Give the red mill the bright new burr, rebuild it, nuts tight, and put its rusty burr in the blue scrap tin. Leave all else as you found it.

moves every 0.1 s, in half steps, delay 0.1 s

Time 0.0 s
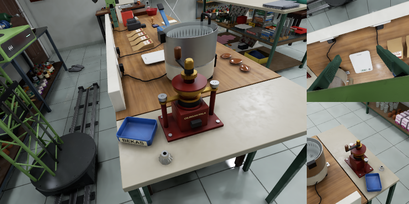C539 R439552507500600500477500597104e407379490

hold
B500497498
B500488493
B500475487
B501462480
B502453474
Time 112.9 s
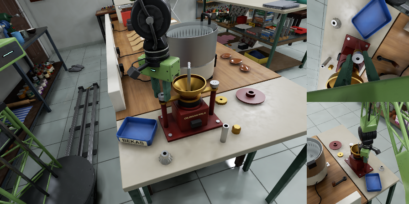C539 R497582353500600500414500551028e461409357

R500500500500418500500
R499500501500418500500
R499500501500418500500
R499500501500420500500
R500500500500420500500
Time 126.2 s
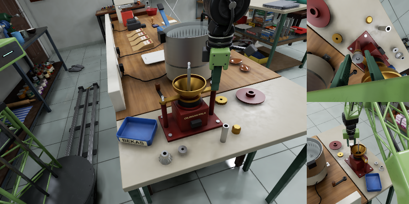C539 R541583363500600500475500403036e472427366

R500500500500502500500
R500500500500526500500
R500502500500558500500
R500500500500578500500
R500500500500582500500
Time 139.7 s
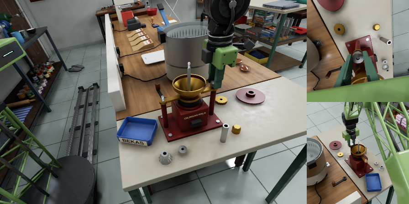C539 R541583364500600500518500402027e472427366

hold
R500500500500500500500
hold
hold
R500500500500466500500
R500500500500432500500
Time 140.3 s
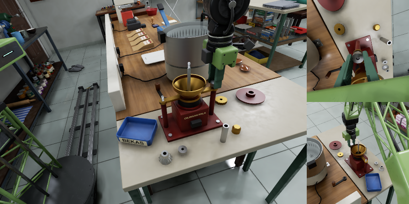C539 R541583364500600500528500404027e472427366

R500500500500418500500
R500500500500416500500
R500500500500416500500
R500500500500416500500
R500500500500416500500
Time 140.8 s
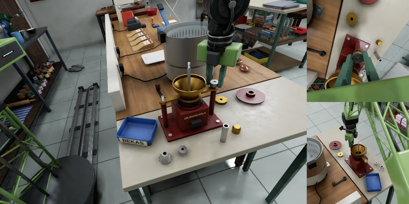C539 R541583364500600500587500450027e472427366

R500500500500418500500
R500500500500418500500
R500500500500416500500
R500500500500416500500
R500500500500416500500
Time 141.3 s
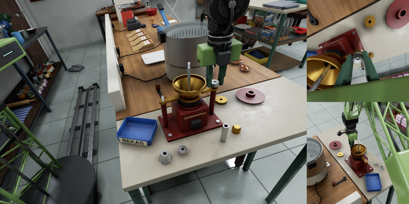C539 R541583364500600500597500525027e472427366

R500500500500416500500
R500500500500418500500
R500500500500418500500
R500500500500416500500
R500500500500416500500
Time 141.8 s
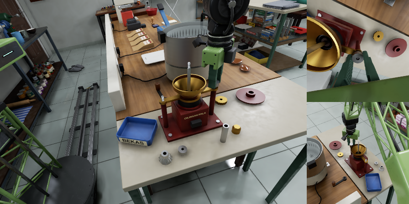C539 R541583364500600500552500585027e472427366

R500500500500416500500
R500500500500416500500
R500500500500418500500
R500500500500418500500
R500500500500416500500
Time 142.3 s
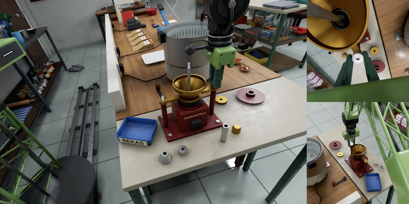C539 R541582364500600500478500598027e472426366

R500500500500416500500
R500500500500416500500
R500500500500416500500
R500500500500418500500
R500500500500418500500
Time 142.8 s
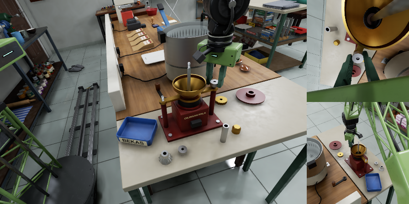C539 R541582364500600500416500554027e472427366

R500500500500416500500
R500500500500416500500
R500500500500416500500
R500500500500416500500
R500500500500418500500
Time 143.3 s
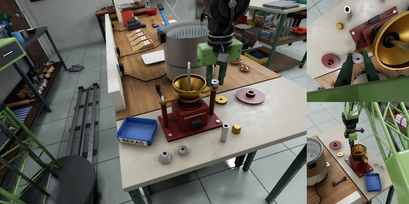C539 R541582364500600500402500480027e472427366

R500500500500418500500
R500500500500416500500
R500500500500416500500
R500500500500416500500
R500500500500416500500
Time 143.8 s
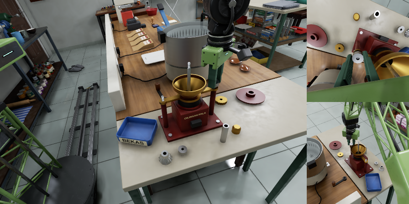C539 R541582364500600500444500417027e472426366

R500500500500428500500
R500500500500458500500
hold
hold
R500500500500500500510
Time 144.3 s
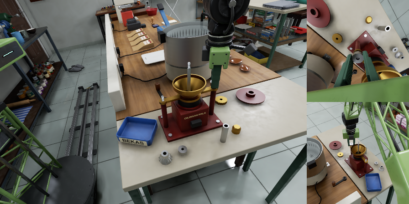C539 R541582364500600500475500403027e472426366

R500500500500500500509
hold
hold
hold
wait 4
R500500500500524500500
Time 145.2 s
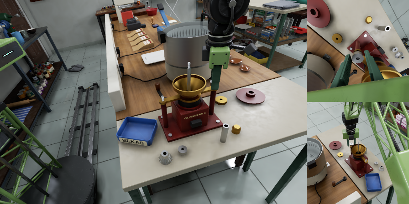C539 R541582364500600500475500403036e472426366

R500500500500558500500
R500500500500578500500
R500500500500584500500
R500500500500584500500
R500500500500582500500
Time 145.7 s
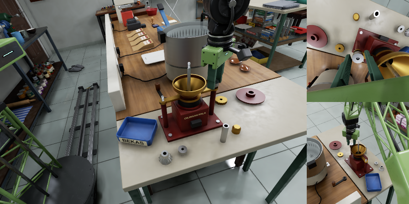C539 R541582364500600500421500439036e472426366

R500500500500582500500
R500500500500584500500
R500500500500584500500
R500500500500584500500
R500500500500582500500
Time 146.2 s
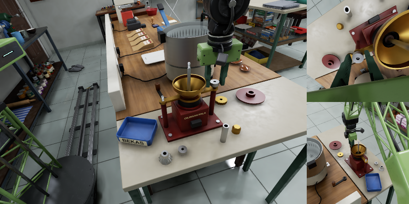C539 R541582364500600500401500512036e472426366

R500500500500582500500
R500502500500584500500
R500502500500584500500
R500500500500582500500
R500500500500582500500
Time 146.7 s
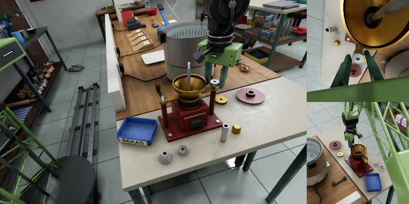C539 R541583364500600500437500578036e472427366

R500500500500584500500
R500500500500584500500
R500500500500582500500
R500500500500582500500
R500500500500584500500
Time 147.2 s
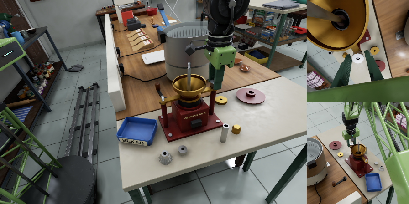C539 R541583364500600500509500600036e472427366

R500500500500584500500
R500500500500584500500
R500500500500582500500
R500500500500582500500
R500500500500584500500
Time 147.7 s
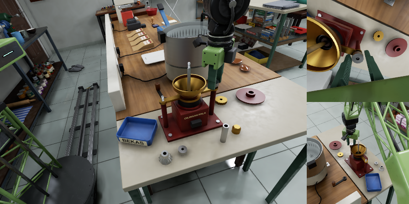C539 R541582364500600500576500565036e472427366

R500502500500584500500
R500500500500582500500
R500500500500582500500
R500500500500584500500
R500500500500584500500
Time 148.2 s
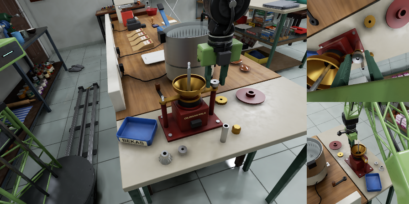C539 R541583364500600500600500493036e472427366

R500500500500582500500
R500500500500582500500
R500500500500584500500
R500500500499584499500
R500500500499584499500
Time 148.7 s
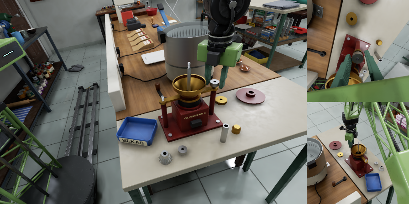C539 R541583363500600500567500426036e472427366

R500500500500582500500
R500500500500578500484
R500500500500552500500
R500500500500520500500
R500500500500504500500
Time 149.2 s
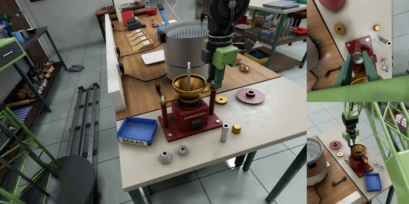C539 R541583364500600500519500402028e472427366

hold
R500500500500500500492
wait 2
R500500500500464500500
R500500500500430500500
R500500500500418500500
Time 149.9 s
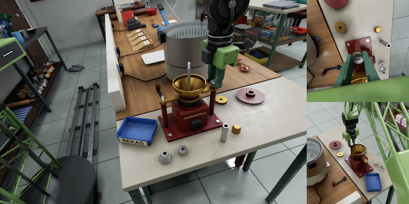C539 R541583364500600500543500410027e472427366

R500500500500418500500
R500500500500416500500
R500500500500416500500
R500500500500416500500
R500500500500416500500
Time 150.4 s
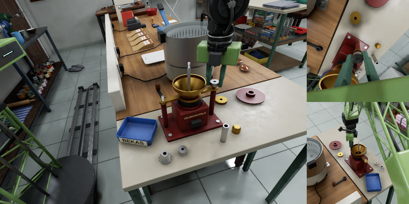C539 R541583364500600500594500465027e472426366

R500500500500418500500
R500500500500418500500
R500500500500416500500
R500500500500416500500
R500500500500416500500
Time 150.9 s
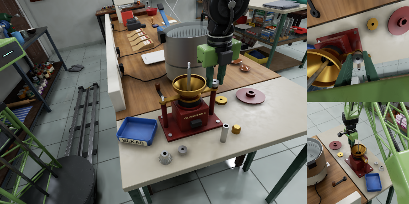C539 R541583364500600500592500540027e472426366

R500500500500416500500
R500500500500416500500
R500500500500418500500
R500500500500418500500
R500500500500416500500
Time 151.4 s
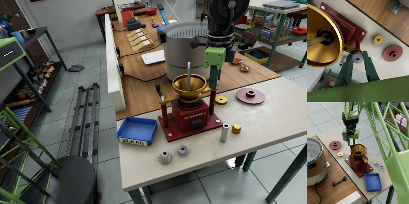C539 R541582364500600500538500593027e472426366

R500500500500416500500
R500500500500416500500
R500500500500416500500
R500500500500416500500
R500500500500418500500
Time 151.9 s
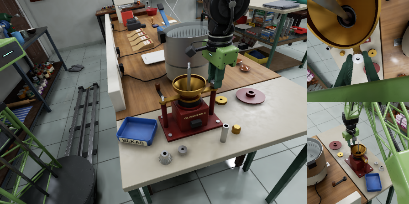C539 R541582364500600500462500592027e472427366

R500500500500418500500
R500500500500416500500
R500500500500416500500
R500500500500416500500
R500500500500416500500
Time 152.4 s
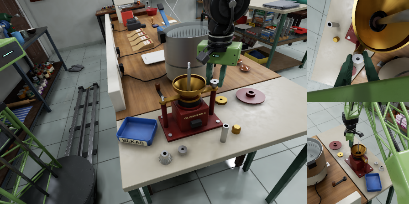C539 R541582364500600500408500540027e472427366

R500500500500416500500
R500500500500418500500
R500500500500418500500
R500500500500416500500
R500500500500416500500
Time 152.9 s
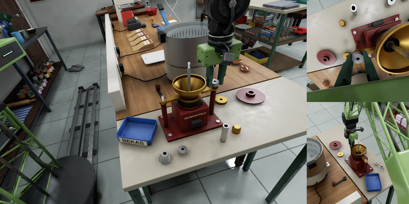C539 R541582364500600500407500464027e472427366

R500500500500416500500
R500500500500416500500
R500500500500416500500
R500500500500418500500
R500500500500428500500
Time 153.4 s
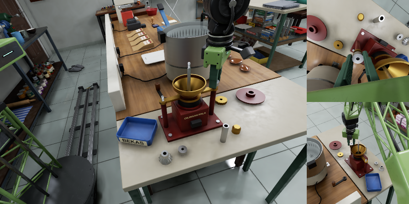C539 R541582364500600500458500409027e472426366

R500500500500458500500
R500500500500486500500
hold
hold
R500500500500500500510
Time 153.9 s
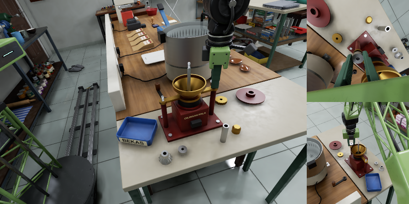C539 R541582364500600500476500403027e472426366

R500500500500500500509
hold
hold
R500500500500510500500
R500500500500540500500
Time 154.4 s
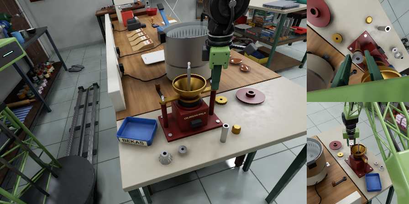C539 R541582364500600500473500404036e472426366

R500500500500570500500
R500500500500582500500
R500500500500584500500
R500500500500584500500
R500500500500584500500
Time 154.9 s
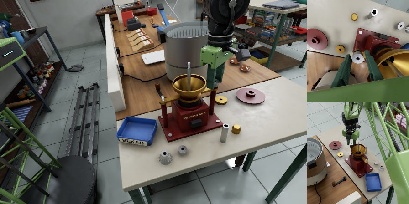C539 R541582364500600500416500445036e472426366

R500500500500584500500
R500500500500584500500
R500500500500584500500
R500500500500584500500
R500500500500584500500
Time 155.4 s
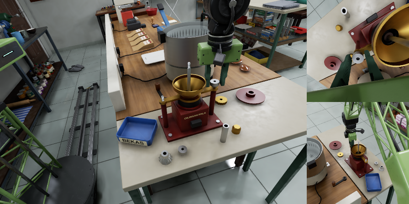C539 R541582364500600500402500520036e472426366

R500500500500584500500
R500500500500584500500
R500500500500582500484
R500500500500556500500
R500500500500522500500
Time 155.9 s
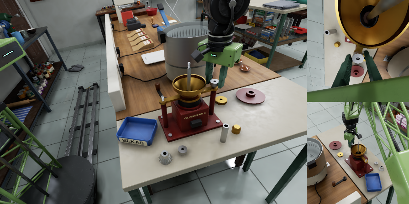C539 R541582364500600500438500578028e472426366

hold
hold
hold
R500498500500466500500
R500498500500432500500
R500498500500418500500
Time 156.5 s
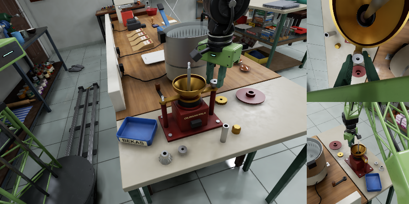C539 R541582364500600500427500568028e472426366

R500498500500416500500
R500498500500416500500
R500498500500416500500
R500498500500416500500
R500498500500416500500
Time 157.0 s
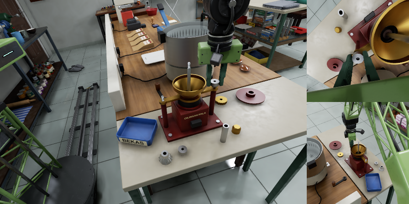C539 R541582364500600500400500497028e472426366

R500498500500416500500
R500498500500416500500
R500498500500416500500
R500498500500418500500
R500498500500418500500
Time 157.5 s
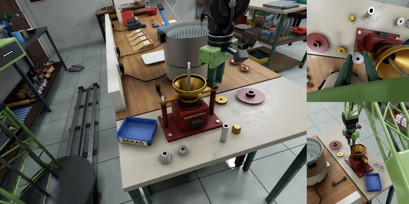C539 R541582364500600500431500428028e472426366

R500498500500416500500
R500496500500438500500
R500494500500472500500
R500494500
R500496500
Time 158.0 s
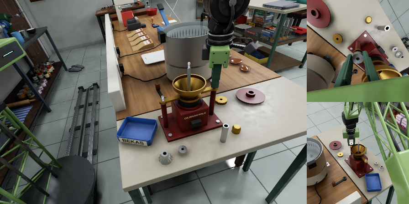C539 R541581364500600500475500403028e471426366

R500498500500500500500
hold
hold
R500490500
R500474500
R516468501500508500500
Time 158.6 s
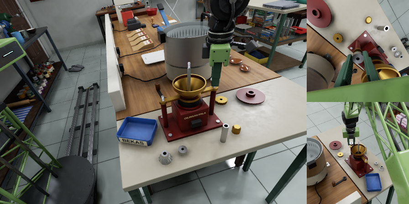C539 R541579364500600500475500403028e470424366

R541476503500518500500
R562500504500536500500
R572522505500556500500
R569544505500570500500
R561560505500572500500
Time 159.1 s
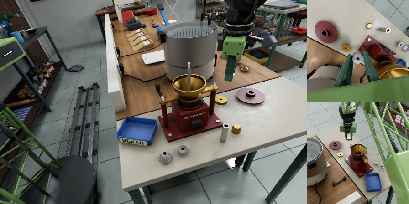C539 R556580364499600500439500421028e476434367

R547570503499572499500
R535576500500574497500
R527582501500574497500
R518584501500572500500
R513586501500566500500
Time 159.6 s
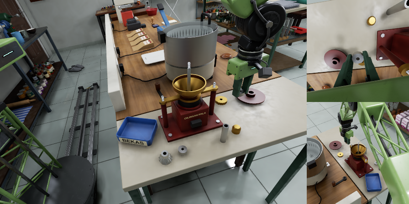C539 R565601365499600500403499476028e484456367

R507586501500556500500
R503572500500538500500
R500550500
R500526500500504497500
R500510500
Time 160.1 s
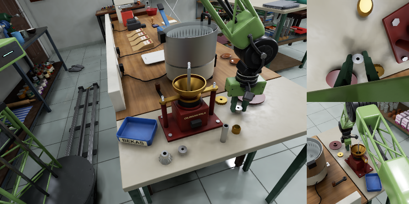C539 R566617365500600500400500505028e488470367

hold
hold
R500500500500500500510
R500500500500500500508
hold
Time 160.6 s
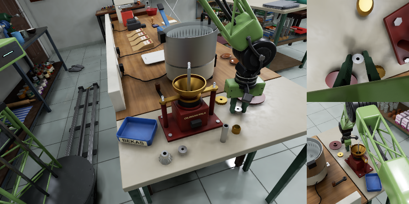C539 R566617365500600500400500505037e488470367

hold
hold
hold
R500470500
R500440500500502500500
R496410499500508500500
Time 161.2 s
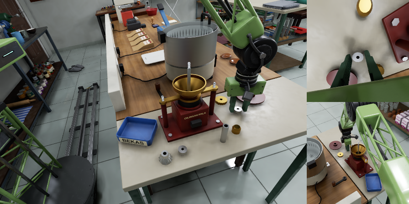C539 R567611365500600500400500506036e486464367

R491402497500516500500
R486394498500526500500
R480392498501534501491
R473396497500538503500
R466400493499540501500
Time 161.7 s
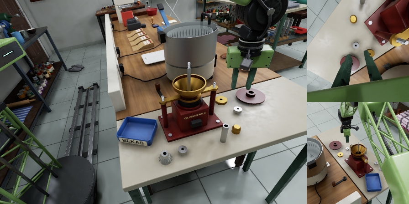C539 R562584364500600500405500531027e478441367

R456402491500540500500
R446408490501540501500
R437416488501540501500
R429422488499540501500
R418432485499538501500
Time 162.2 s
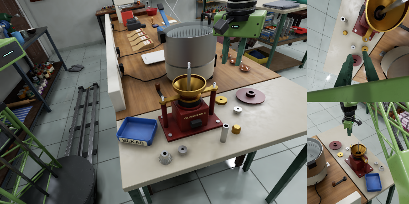C539 R547560361501600500423500564027e465415365

R409444486501538501500
R403462483501540501500
R399478482500540503500
R396500482499540501500
R399522482500538500500
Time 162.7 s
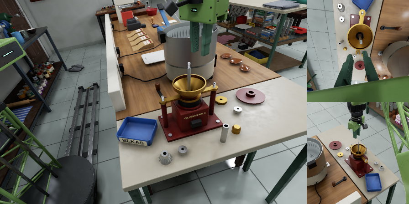C539 R521551357500600500451500587027e451396362

R410546484501536501500
R425568487500534503500
R450590492500526503500
R472600495500516500500
R490598496500508500500
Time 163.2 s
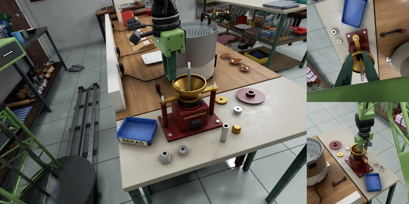C539 R504570355500600500475500597027e456402359

R496588499
R500568500
R500548500
R500524500
hold
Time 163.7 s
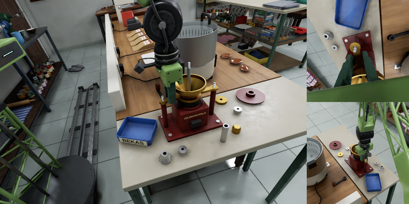C539 R503587354500600500477500597027e464415358

hold
R500498500500500500481
hold
R500500500
hold
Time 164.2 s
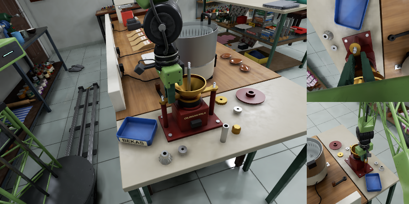C539 R503587354500600500477500597018e464415358

hold
hold
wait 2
R500474500
R500446500
R500414500
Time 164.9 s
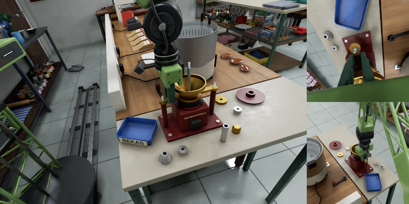C539 R503583354499600500477500597017e462410358

R500394500
R501384501
R503386500
R513406498
R525428496500498500500
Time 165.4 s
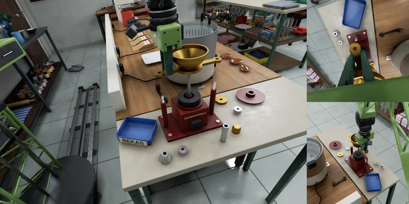C539 R504556354500600500477500597017e446391359

R552456494
R579480492501496499500
R597508490501494499500
R604528488500494497500
R606544490500494497500
